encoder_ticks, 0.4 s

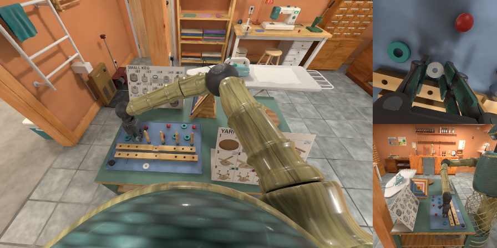R joints 93 -10 64 83 96 65 -89, 606 336 843, 0 -1 -100, 0 -100 1, 30. Torso joints 720. Base. Head 3 50. Camera 127 5 1564, 64 4 -77, 6 -100 0
3106,1933,2779,2994,3145,2785,1034,30,720,0,0,2048,2085,2618

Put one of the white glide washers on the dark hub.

3172,1968,2832,3042,3190,2833,1030,22,720,0,0,2048,2086,2618
